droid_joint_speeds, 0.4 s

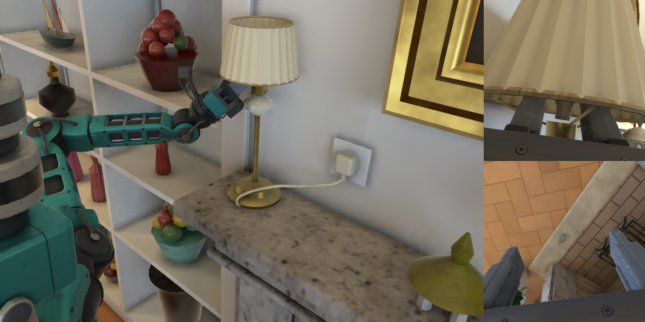R joints 119 42 -104 88 -69 97 -136, 483 -225 1116, 0 0 -100, 0 100 0, 94. L joints 57 126 -48 115 -81 -41 19, 361 489 1439, 73 -12 68, -16 -99 0, 37. Torso joints 203. Camera 297 -349 1659, 4 89 -46, 100 -3 2

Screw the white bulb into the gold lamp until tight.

[0.00, -0.01, 0.00, 0.00, 0.00, 0.00, 0.00, 0.00, -0.31, 0.20, 0.25, 0.37, 1.37, -0.32, -1.51, 0.67, 0.003]
